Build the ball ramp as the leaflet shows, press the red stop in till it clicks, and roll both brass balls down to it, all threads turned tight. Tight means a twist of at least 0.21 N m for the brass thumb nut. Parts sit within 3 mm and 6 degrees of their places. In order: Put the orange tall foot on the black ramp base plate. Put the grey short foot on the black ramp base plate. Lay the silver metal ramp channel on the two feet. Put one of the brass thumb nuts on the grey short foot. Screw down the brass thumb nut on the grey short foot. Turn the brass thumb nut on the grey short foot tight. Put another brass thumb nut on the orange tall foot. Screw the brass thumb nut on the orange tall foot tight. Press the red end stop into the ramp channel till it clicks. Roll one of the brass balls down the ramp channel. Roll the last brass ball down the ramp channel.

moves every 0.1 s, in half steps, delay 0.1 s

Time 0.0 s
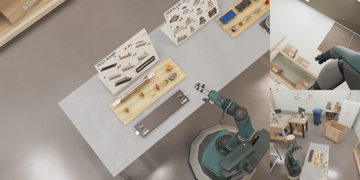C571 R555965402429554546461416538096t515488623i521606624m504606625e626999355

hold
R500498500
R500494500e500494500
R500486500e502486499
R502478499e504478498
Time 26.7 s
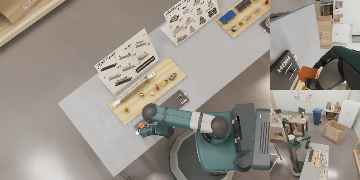C571 R470999379467573560412500452012t515528624i515565625m506545563e488943369

R495514503474520488500
R493500503459532484500
R492496506455540484500
R492498506451546486500
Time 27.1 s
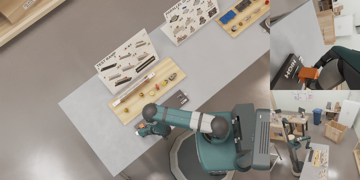C571 R469999379479583551407499464012t515528624i515565625m506545563e488941370

R493498508451552490500
R494500510452558497500
R495502509453564503500
R497502508452566507500
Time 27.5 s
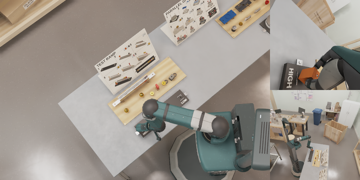C571 R469999379500597523400499501012t515528624i515565625m506545563e489934374

R500504509455566513500
R501506511458566518500
R504506509460564523500
R506506508462560527500
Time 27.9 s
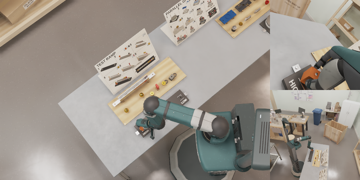C571 R468999380494599490412500548012t514527624i515565625m506545563e490935378

R507506505466554530500
R507506505470548534500
R507508505473542535500
R506506504480528527500
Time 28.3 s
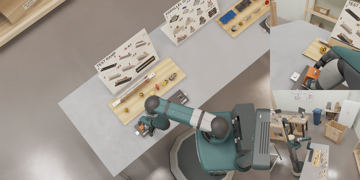C571 R468999381466590473438500578012t514527624i515564625m506545563e491943380

R503502501492514515500
Rt501511498i501490498
R500500500
hold
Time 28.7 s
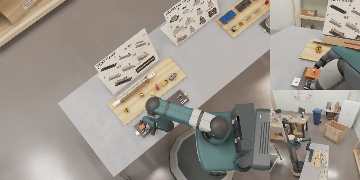C571 R469999381451582471449500586013t514527624i515564625m506545563e492949381

R500502500501498497500
R499504503505494493500
R497504504505494493500
R497502504502496495500
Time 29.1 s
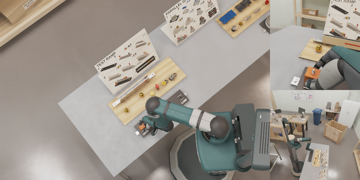C571 R469999381454584472447499585013t515527625i515564625m507545563e492948381

hold
R499502498
R502504495
R503504492
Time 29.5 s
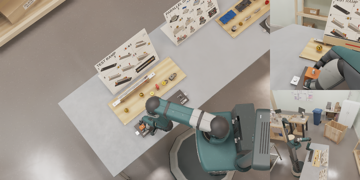C571 R469999381456585471446500584013t515526625i515563625m507545563e492947381

R503504492500498500500
hold
R501502497500500500500
R499502503
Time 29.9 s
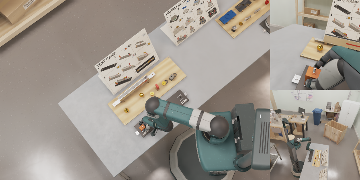C571 R469999380456585471445500584012t514528624i515565626m507545563e492948380

R498502505
R498502505
hold
R500502500
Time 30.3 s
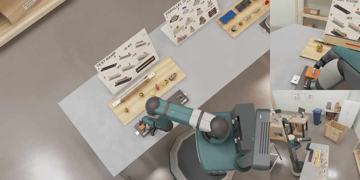C571 R469999381456585472446500584012t515527625i515564626m507545563e492948381

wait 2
R500502500t501508498i501492498
Rt500503499i500497499
Rt500499500i500501500
Rt500497500i500503500
Rt500495500i500505500
Rt500488500i500513500m500498503
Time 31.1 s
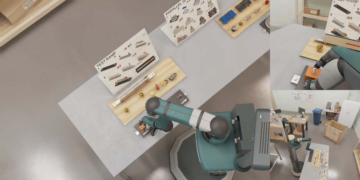C571 R469999381456585471446500584015t515526625i515566626m507545563e492949381

Rt500492500i500510500m500498507
Ri500505500m500498508
Rt501500500m500500506
Rm500501505
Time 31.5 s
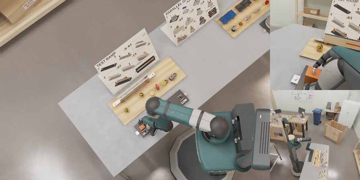C571 R469999381456585471446500584028t514517625i515577626m507543569e492949381

hold
hold
R500494500
R500470500
